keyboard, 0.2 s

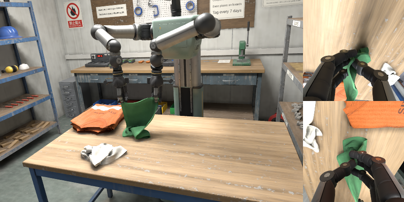R -208 441 1305, 4 99 -9, 11 9 99, 0, tips 0 -4 143, 23 0 143, 0 13 148, -23 0 144. L -7 449 1286, -8 99 -6, -10 -7 -99, 0, tips 0 4 142, 23 -1 144, 0 -13 147, -23 -4 144. Base. Camera 1449, -3 33 94, 100 8 0

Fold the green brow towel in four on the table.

R> d3 r25 k2 e3 L> d2 r25 s13 k2 e3 j1 x1
